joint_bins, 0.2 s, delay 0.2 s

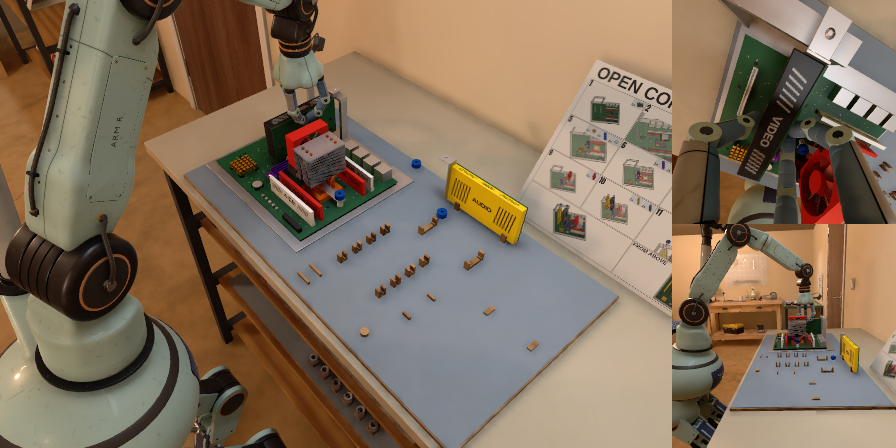R joints -21 19 94 -3 55 116, 466 184 111, 3 4 -100, -7 -100 -4, 20, tips 0 -35 146, 12 6 143, -1 6 145. Torso joints 208. Base. Camera -37 -581 726, 42 56 -71, 78 -63 -4

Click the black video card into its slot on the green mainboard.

128 129 127 128 131 128 9 128 128 128 128 128 128 128 128 128 128 128 128 128
